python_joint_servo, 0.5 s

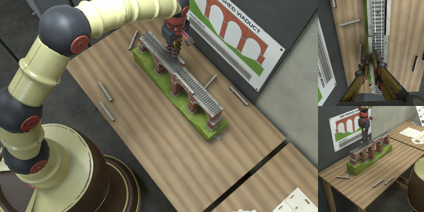R joints -5 21 26 79 0 53 -84, 666 61 249, 1 0 -100, -100 1 -1, 9. Torso joints 258. Base. Camera 223 -429 1298, 22 31 -93, 78 -63 -3
arm.servo_j([-0.096, 0.365, 0.454, 1.383, -0.004, 0.928, -1.458])
arm.gripper.move(0.009)
torso.move(0.258)
base.move(0.000, 0.000, 0.000)

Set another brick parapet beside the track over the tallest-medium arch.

arm.servo_j([-0.096, 0.371, 0.460, 1.384, -0.004, 0.915, -1.456])
arm.gripper.move(0.000)
